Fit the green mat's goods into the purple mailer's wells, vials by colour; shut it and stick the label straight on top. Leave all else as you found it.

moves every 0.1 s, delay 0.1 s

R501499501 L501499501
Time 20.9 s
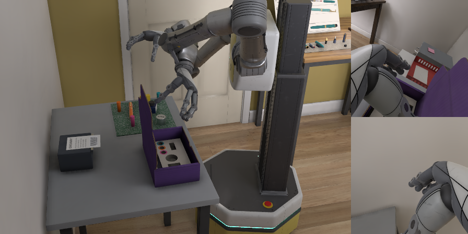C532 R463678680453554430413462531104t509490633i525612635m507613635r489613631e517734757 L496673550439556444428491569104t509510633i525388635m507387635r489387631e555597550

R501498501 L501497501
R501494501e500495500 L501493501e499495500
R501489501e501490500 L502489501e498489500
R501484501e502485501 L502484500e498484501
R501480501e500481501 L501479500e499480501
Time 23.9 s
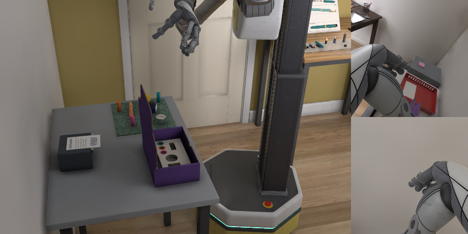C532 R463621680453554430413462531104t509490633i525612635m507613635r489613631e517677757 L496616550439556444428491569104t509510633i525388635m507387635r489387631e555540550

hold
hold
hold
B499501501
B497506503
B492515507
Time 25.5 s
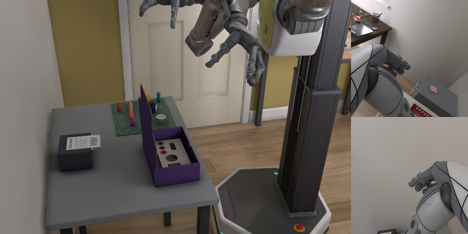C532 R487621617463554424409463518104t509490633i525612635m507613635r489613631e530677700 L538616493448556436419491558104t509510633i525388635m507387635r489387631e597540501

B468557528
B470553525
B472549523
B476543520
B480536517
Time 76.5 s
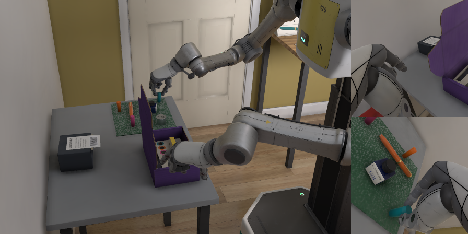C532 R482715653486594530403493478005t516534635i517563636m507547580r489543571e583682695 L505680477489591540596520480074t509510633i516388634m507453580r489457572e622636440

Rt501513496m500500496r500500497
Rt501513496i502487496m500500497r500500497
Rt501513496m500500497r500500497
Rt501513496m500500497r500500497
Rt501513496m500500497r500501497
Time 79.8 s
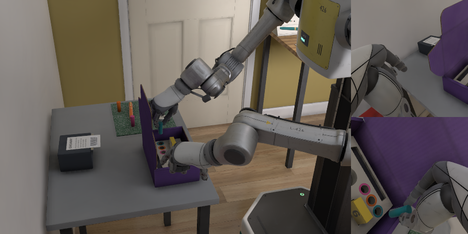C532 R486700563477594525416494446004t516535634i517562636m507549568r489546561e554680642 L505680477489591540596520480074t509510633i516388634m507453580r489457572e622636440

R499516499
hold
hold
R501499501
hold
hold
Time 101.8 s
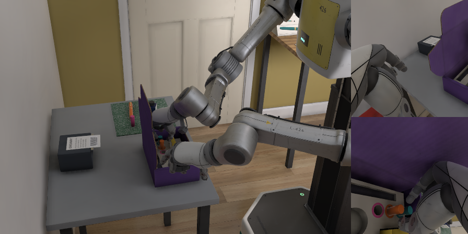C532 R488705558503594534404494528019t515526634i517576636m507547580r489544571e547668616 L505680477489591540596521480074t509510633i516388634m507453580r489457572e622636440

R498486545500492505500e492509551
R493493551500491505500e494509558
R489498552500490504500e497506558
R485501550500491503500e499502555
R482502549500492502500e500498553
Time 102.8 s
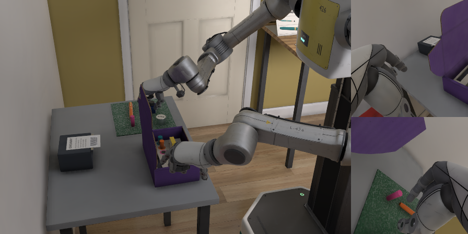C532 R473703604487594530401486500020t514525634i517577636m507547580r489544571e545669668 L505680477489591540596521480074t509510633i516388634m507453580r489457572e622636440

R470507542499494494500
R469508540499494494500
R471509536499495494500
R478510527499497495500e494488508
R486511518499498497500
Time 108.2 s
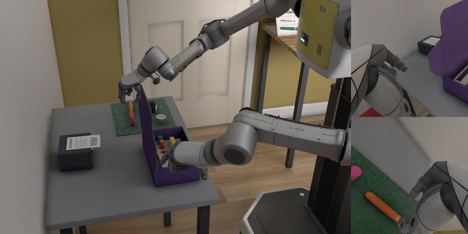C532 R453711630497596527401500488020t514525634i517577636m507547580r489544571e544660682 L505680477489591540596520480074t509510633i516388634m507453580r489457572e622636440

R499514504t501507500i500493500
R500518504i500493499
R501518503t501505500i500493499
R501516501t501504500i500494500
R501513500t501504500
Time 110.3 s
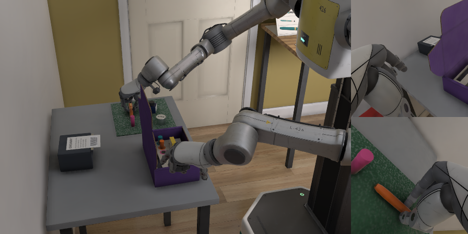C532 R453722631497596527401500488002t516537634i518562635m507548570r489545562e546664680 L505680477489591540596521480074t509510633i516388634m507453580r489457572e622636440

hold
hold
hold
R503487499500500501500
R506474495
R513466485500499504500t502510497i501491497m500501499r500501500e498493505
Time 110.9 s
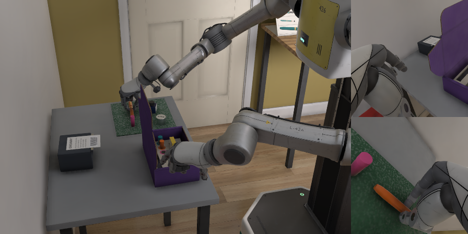C532 R454717630496596527401499488001t516537634i518562635m507548568r489546560e546663681 L505680477489591540596520480074t509510633i516388634m507453580r489457572e622636440

R521465474500498507500t502511497i501490497
R526470466499498508500t502512496i501489496
R528477461499498508500t502513496i501488496
R528484457500498508500
R527487455500498508500e499512477
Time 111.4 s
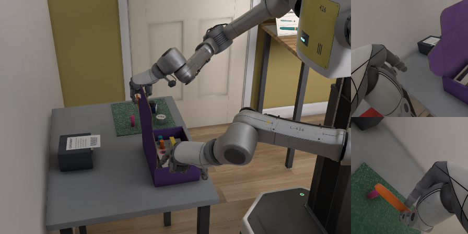C532 R465703614482595526402486485002t516537634i517562635m507549567r489547560e547664680 L505680477489591540596521480074t509510633i516388634m507453580r489457572e622636440

R526490454499498508500e498511473
R525492453499498507500e499511469
R524494453500498507500e499511465
R522495452500498506500e498509463
R520496452500499505500t502511497i502490497e498507460
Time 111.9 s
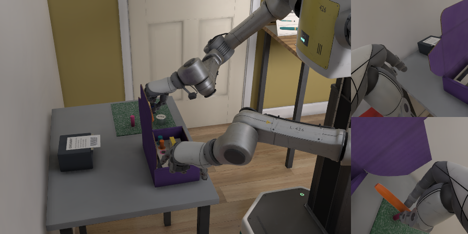C532 R478699586467591524406471481002t516537634i517562636m507549567r489547560e547672662 L505680477489591540596520480074t509510633i516388634m507453580r489457572e622636440

R519497451500499505500t502512496i502489496e499506458
R517500450499499504500t502511497i502490497e500504456
R515502450499499504500t502512496i501489496e501502455
R512505450500499504500i501488496e502500454
R509509451500499503500e504499454
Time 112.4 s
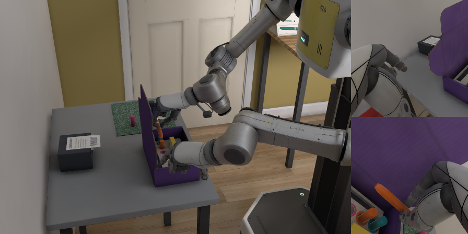C532 R486699561460589524409464480001t516538634i517562636m507549567r489547560e547674643 L505680477489591540596520480074t509510633i516388634m507453580r489457572e622636440

R503517456499499503500i502488496e506498458
R498524464499499502500e506497464
R495524478
R493519490
R495512498
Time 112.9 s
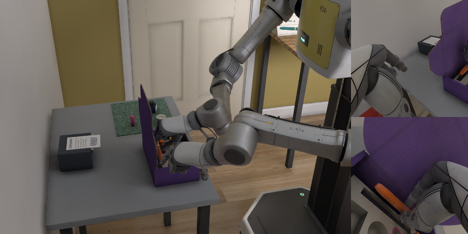C532 R485710542457587524410461479001t516537634i517562636m507549567r489547560e550673622 L505680477489591540596520480074t509510633i516388634m507453580r489457572e622636440

hold
Rt502510497i502490497
Rt502506498i501494498
Rt502505498i501495498m500500502r500499501
Rr500499502
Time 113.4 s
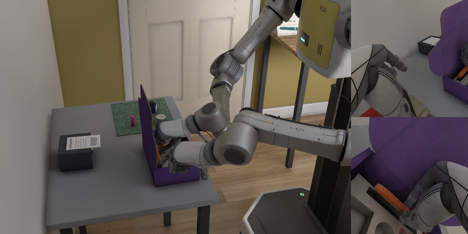C532 R484712541457587523410461479002t516537634i517562636m507549568r489547560e550673622 L505680477489591540596521480074t509510633i516388634m507453580r489457572e622636440

R501498502500500501500t502506499m500499503r500499502
Rt502506499
hold
R500499501
hold
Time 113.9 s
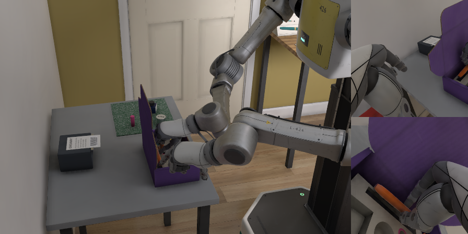C532 R484711542456587523411461479002t516537634i518563635m507547570r489546562e550673622 L505680477489591540596521480074t509510633i516388634m507453580r489457572e622636440

hold
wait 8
R500502501t502506499i500495499m500500501r500500501
R500505501499500499500t502506499
R501505501t502506498
R501504501t503505498
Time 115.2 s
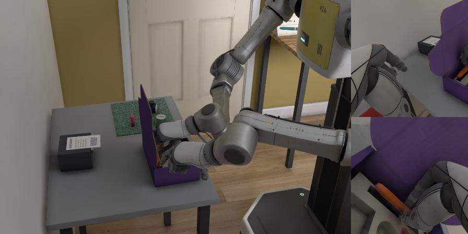C532 R484713542457588523410461479001t516538634i517563636m507547571r489546563e551673622 L505680477489591540596521480074t509510633i516388634m507453580r489457572e622636440

Rt503505498i501494498
Rt502505499i501493498
Rt502506498i501492497m500500499r500500499
Rt502507498i501490497m500501498
Rt503509498i502489497r500501498
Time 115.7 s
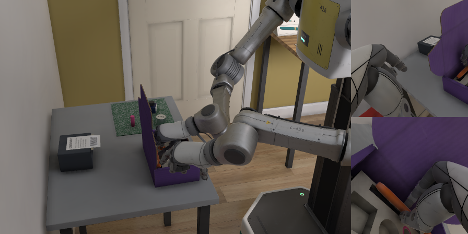C532 R484714542457588522410461479001t517538634i517563636m507548571r489546563e551673622 L505680477489591540596521480074t509510633i516388634m507453580r489457572e622636440

Rt503510497i502488496m500501498
Rt502511496i502487495
Rr500500499
Rt503511497m500500499
Ri502488496
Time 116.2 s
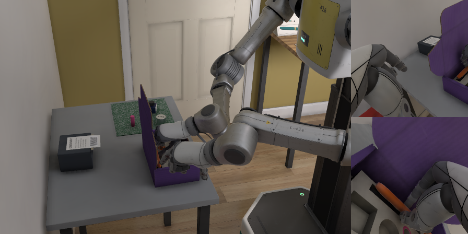C532 R484714542457588522410461479001t517538633i517562635m507549569r489546561e551673622 L505680477489591540596521480074t509510633i516388634m507453580r489457572e622636440

hold
hold
hold
Rt501506498i501494498
R501500501t500499500i500499500
Ri500501500
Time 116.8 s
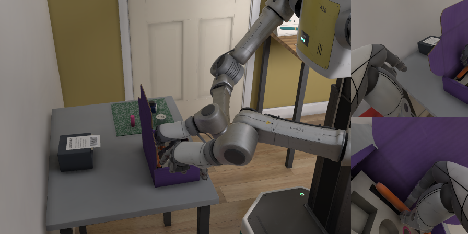C532 R484714542457588522410461479002t517538634i517563636m507549568r489546560e551673622 L505680477489591540596521480074t509510633i516388634m507453580r489457572e622636440

Rt500499500
Rt500498500i500500499
Ri500500499
Rt499495500i499502499
Rt499494501
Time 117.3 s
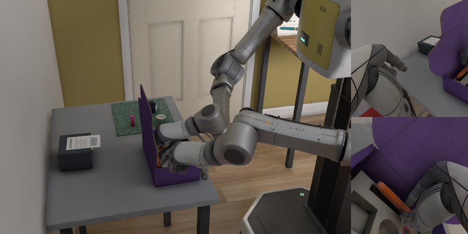C532 R484714542457588522410461479003t517538633i517565635m507549568r489546560e551673622 L505680477489591540596521480074t509510633i516388634m507453580r489457572e622636440

Rt499494501i500502500
R501499501t499494501
Rt499493501
hold
Rt499494501
Rt499494502
R501500501t499494502
hold
Rt499493502
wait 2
R505496502t498491501i499501500m500500501r500500501
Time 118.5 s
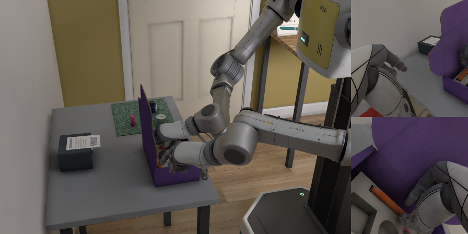C532 R484713541457588522410461479007t516535634i517567635m507549568r489546560e551673622 L505680477489591540596521480074t509510633i516388634m507453580r489457572e622636440

R509490504t498486501i500506500m500500502r500498505
R513483508t497484500i499509500m500498507r500499506
R515478513t499492499i500510500m500499505r500499506
R514475526501499501500t500500499m500499507r500499505e495502525
R511475538m499500506r500498504e493501537
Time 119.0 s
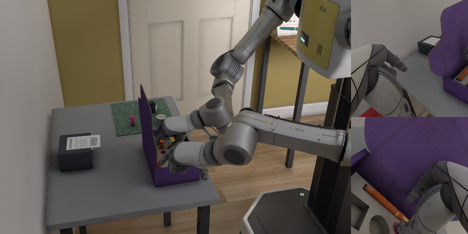C532 R490706545457588522410461479027t513519634i516577635m507547574r489545567e550675629 L505680477489591540596521480074t509510633i516388634m507453580r489457572e622636440

R503480547501499501500r500499503e494501544
R496487551501499501500m500500503e496500547
R490493552501499500500t500501500e497497548
R485497551e497494547
R480500549501499499500e498492544
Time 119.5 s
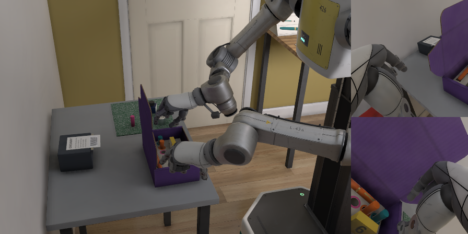C532 R488699570455587522411460476025t514522634i516579635m507547580r489543571e548674655 L505680477489591540596521480074t509510633i516388634m507453580r489457572e622636440

R477503548502499497500e498490541
R473505546502500495500e497487536
R470505543502500493500e495484530
R466505540502501490500e491482522
R463504535502502488500e486480512
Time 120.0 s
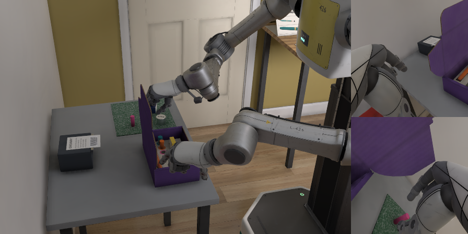C532 R474701594463590524408470474025t514522634i516579635m507547580r489543571e546667673 L505680477489591540596521480074t509510633i516388634m507453580r489457572e622636440

R464502525503503487500e482479500
R469501516503503487500
R477501507502502490500
R485502502501501493500
R493501501
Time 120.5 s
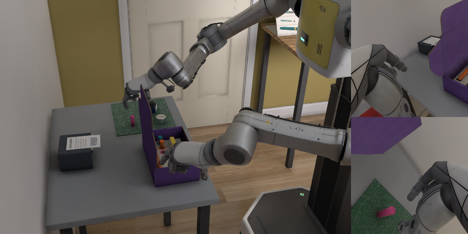C532 R459703604484594529403490477025t514522634i516579635m507547580r489543571e539660671 L505680477489591540596520480074t509510633i516388634m507453580r489457572e622636440

hold
hold
hold
hold
R501500500
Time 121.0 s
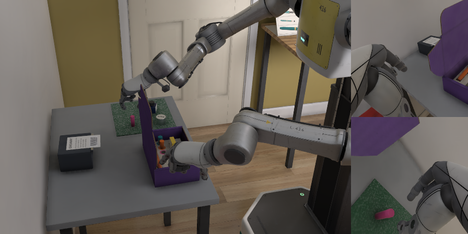C532 R458704604486594530403493477025t514522634i516579635m507547580r489543571e538659670 L505680477489591540596521480074t509510633i516388634m507453580r489457572e622636440

hold
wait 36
R501500501t500499500i500501500
R501506501501500500500t501503500i500497500
R501514501t501504500i500496500
R501518501
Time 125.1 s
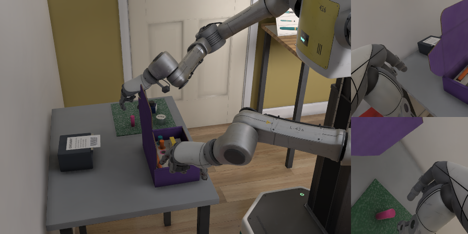C532 R458706604486594531403493477023t514523634i517578635m507547580r489543571e539660669 L505680477489591540596521480074t509510633i516388634m507453580r489457572e622636440

R501518501t501503500i500496500
R501516502t501503500i500496500
R501513502i500496500
R501507501t500503500i499496500
Rt501503500i500496500
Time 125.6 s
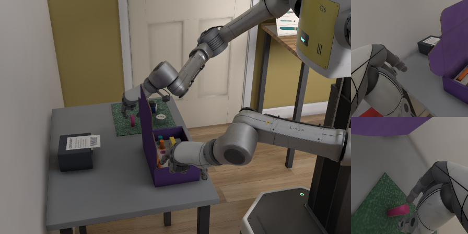C532 R458715604486594531403493477015t515528634i517572635m507547580r489543571e541663667 L505680477489591540596521480074t509510633i516388634m507453580r489457572e622636440

Ri500496500
Rt500503500i500495500
Rt500503500i500496500
Ri500495500
Rt501503500i501495500
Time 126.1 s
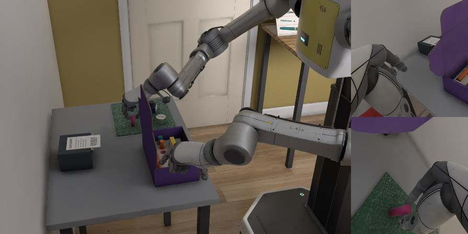C532 R458715604486594531403493477008t516532634i517566635m507547580r489543571e541663667 L505680477489591540596521480074t509510633i516388634m507453580r489457572e622636440

Ri501495500
Rt499500500i500498499
Rt500505499i501494498m500500499r500500499
Rt501510497i502490496m500500496r500500497
Rt501513496i502489496
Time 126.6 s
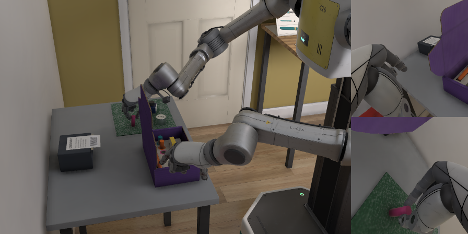C532 R458715604486594531403493477005t516533634i517562635m507547580r489544570e541663667 L505680477489591540596521480074t509510633i516388634m507453580r489457572e622636440

Rt501512496m500500496r500500497
Rt501512497i501489496m500500497r500500497
Rt501512497m500500497r500500497
Rt501512497m500500497r500500497
hold
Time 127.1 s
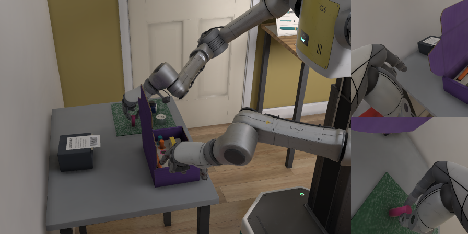C532 R458715604486594531403493477004t516534634i517562635m507547574r489544566e541663667 L505680477489591540596521480074t509510633i516388634m507453580r489457572e622636440

Rt501512496m500500497r500501497
R502497501t501512496m500500497r500501497
R507486500t501512497m500500497e497495503
R515476497500500501500t501512497m500501497r500501498e497494507
R527471490500499502500
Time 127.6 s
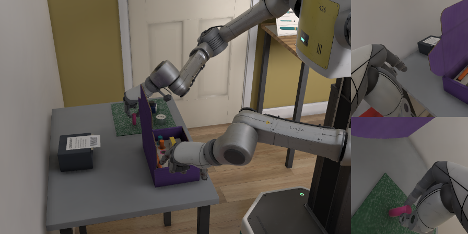C532 R460711603486594531403493477004t516534634i517562635m507547570r489545561e540662668 L505680477489591540596520480074t509510633i516388634m507453580r489457572e622636440

R537472482500499502500
R540475474500499502500t501512496r500501500
R538480467500499501500
R534484461e496505470
R530486457501500499500e493502462
